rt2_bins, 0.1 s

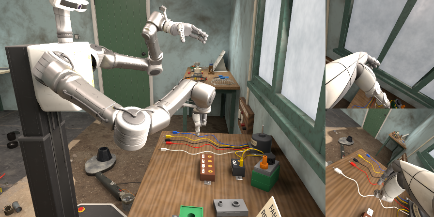R 628 -73 111, -1 1 -100, 8 100 1, 8, tips 16 33 134, 17 68 135, 7 47 80, -11 44 71. L 625 103 513, 41 -77 -49, -89 -46 -3, 104, tips 9 10 133, 25 -112 135, 7 -113 135, -11 -113 131. Base. Camera 508 -1086 547, -3 95 -30, 100 3 -2

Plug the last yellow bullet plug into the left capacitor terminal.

0 122 140 128 129 143 128 237 128 128 128 128 128 128 128 128 128 128 128 128 128 128 128 128 128 128 0 128 128 128 128 128 128 128 128 128 128 128 128 128 128 128
